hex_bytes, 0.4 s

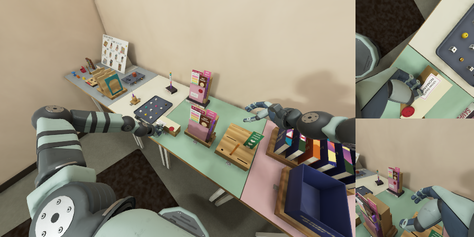R 277 360 339, -57 75 34, 47 -5 88, 50, tips 12 8 104, 20 70 105, 5 71 105, -9 34 55. L -100 612 475, 57 25 78, 14 -97 20, 0, tips 13 -34 104, 20 -42 105, 6 -41 105, -9 -35 48. Base. Camera 673, 0 75 66, 100 0 0

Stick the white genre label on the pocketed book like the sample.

80080080080080080060B8008008008008008008008008008008008007F881D7FD800800800FEB800800800800800800800800800800800800800800800
